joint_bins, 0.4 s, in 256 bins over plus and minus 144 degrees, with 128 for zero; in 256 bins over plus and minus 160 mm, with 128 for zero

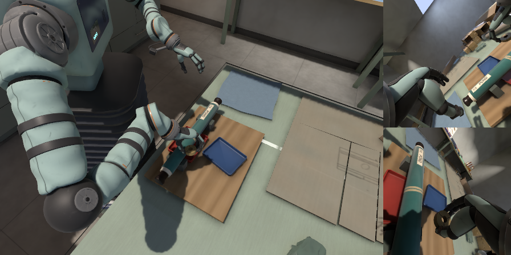R joints 27 61 -67 131 23 -82 89, 349 -207 125, 14 -17 -98, 95 31 9, 32, tips 12 18 104, 18 63 105, 3 62 105. L joints 18 55 -54 139 9 -63 76, 353 110 211, 37 -20 -91, -79 45 -42, 63, tips 12 -2 104, 18 -77 105, 3 -77 105. Torso joints 329. Base. Camera 336 -618 753, 2 63 -78, 100 1 3

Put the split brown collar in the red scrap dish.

132 125 122 130 127 129 119 53 128 127 128 128 129 128 128 128 128 128 128 128 128 128 128 128 197 128 128 128 128 128 128 128 128 128 128 128 128 128
